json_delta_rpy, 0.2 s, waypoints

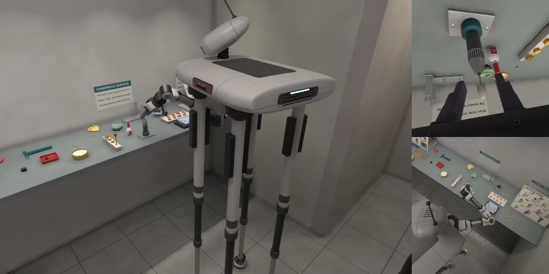R 639 218 991, 57 39 -72, -56 83 1, 45. Base. Camera -812 691 1595, 76 -47 -45, -52 -85 1

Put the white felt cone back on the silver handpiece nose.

{"arm": {"position": {"x": -7.2, "y": -5.4, "z": 25.1}, "rotation": {"roll": -0.8, "pitch": 0.5, "yaw": 0.1}, "grip": 0.97}, "base": {"forward": 0.1, "left": 0.4, "turn_left": 0.0}}
